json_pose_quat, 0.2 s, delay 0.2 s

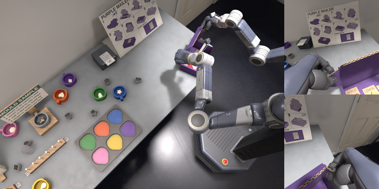R 633 -111 161, 21 38 -90, 75 -66 -11, 1, tips 15 37 125, 21 53 126, 4 53 126, -13 52 122, -28 53 109. L 587 118 161, 12 -39 -91, -95 -30 0, 0, tips 15 -41 125, 20 -54 125, 3 -53 125, -13 -52 122, -28 -51 110. Base. Camera 279 775 1183, 28 -29 -92, -71 -70 1
{"right": {"position": [0.633, -0.111, 0.161], "rotation": [0.138, -0.893, -0.390, -0.176], "gripper": 0.001, "thumb": [0.015, 0.037, 0.125], "index": [0.021, 0.053, 0.126], "middle": [0.004, 0.053, 0.126], "ring": [-0.013, 0.052, 0.122], "little": [-0.028, 0.053, 0.109]}, "left": {"position": [0.587, 0.118, 0.161], "rotation": [0.122, 0.788, -0.580, 0.168], "gripper": 0.000, "thumb": [0.015, -0.041, 0.125], "index": [0.020, -0.054, 0.125], "middle": [0.003, -0.053, 0.125], "ring": [-0.013, -0.052, 0.122], "little": [-0.028, -0.051, 0.110]}, "base": [0.000, 0.000, 0.000]}

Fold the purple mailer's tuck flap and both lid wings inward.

{"right": {"position": [0.633, -0.110, 0.161], "rotation": [0.141, -0.916, -0.331, -0.179], "gripper": 0.000, "thumb": [0.017, 0.057, 0.117], "index": [0.020, 0.042, 0.121], "middle": [0.004, 0.049, 0.123], "ring": [-0.012, 0.046, 0.121], "little": [-0.028, 0.051, 0.109]}, "left": {"position": [0.587, 0.115, 0.161], "rotation": [0.102, 0.850, -0.484, 0.182], "thumb": [0.015, -0.059, 0.118], "index": [0.020, -0.045, 0.122], "middle": [0.004, -0.046, 0.122], "ring": [-0.012, -0.051, 0.120], "little": [-0.028, -0.051, 0.109]}}
